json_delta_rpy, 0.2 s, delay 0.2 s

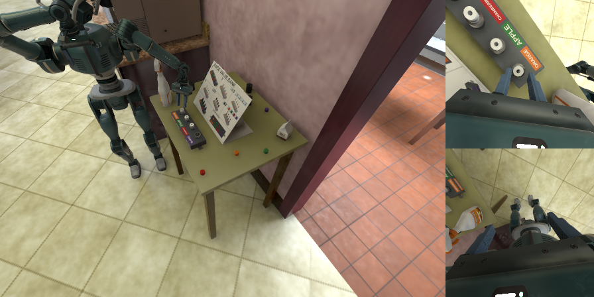R 288 16 381, 0 0 -100, 0 -100 0, 110. L 408 415 94, 27 -24 -93, -67 -74 0, 33. Base. Camera 1412 316 907, -59 21 -78, 33 94 1

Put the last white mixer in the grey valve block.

{"left": {"position": {"x": -44.5, "y": 16.3, "z": 15.9}, "rotation": {"roll": 0.2, "pitch": 0.0, "yaw": 2.6}}}
